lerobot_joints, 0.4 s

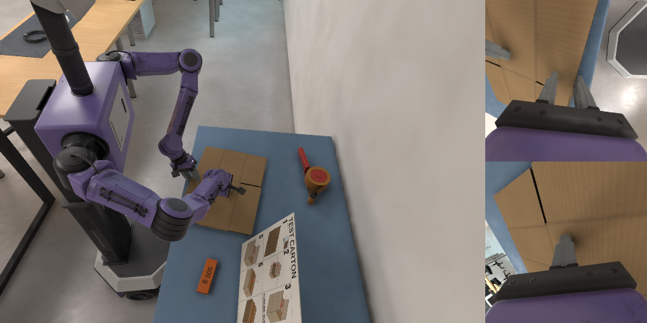R joints 83 35 60 100 52 35 93, 499 -51 28, 29 41 -86, -27 -83 -49, 0. L joints 93 12 49 122 23 71 2, 343 8 34, 36 -11 -92, -88 28 -38, 33. Torso joints 797. Base. Camera 419 -774 1054, 11 64 -76, 99 -10 6
{"right_j1.pos": 83.1, "right_j2.pos": 35.1, "right_j3.pos": 60.4, "right_j4.pos": 100.3, "right_j5.pos": 51.9, "right_j6.pos": 35.0, "right_j7.pos": 93.4, "right_grip.pos": 0, "left_j1.pos": 92.9, "left_j2.pos": 12.0, "left_j3.pos": 49.1, "left_j4.pos": 121.6, "left_j5.pos": 23.4, "left_j6.pos": 71.3, "left_j7.pos": 1.5, "left_grip.pos": 36, "t1.pos": 796.7, "forward.pos": 0.0, "left.pos": 0.0, "turn_left.pos": 0.0}

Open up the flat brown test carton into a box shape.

{"right_j1.pos": 82.6, "right_j2.pos": 34.6, "right_j3.pos": 60.3, "right_j4.pos": 99.4, "right_j5.pos": 52.3, "right_j6.pos": 34.7, "right_j7.pos": 93.2, "right_grip.pos": 0, "left_j1.pos": 99.1, "left_j2.pos": 14.8, "left_j3.pos": 53.2, "left_j4.pos": 124.5, "left_j5.pos": 28.3, "left_j6.pos": 72.0, "left_j7.pos": -2.1, "left_grip.pos": 34, "t1.pos": 795.9, "forward.pos": 0.1, "left.pos": 0.0, "turn_left.pos": 0.0}
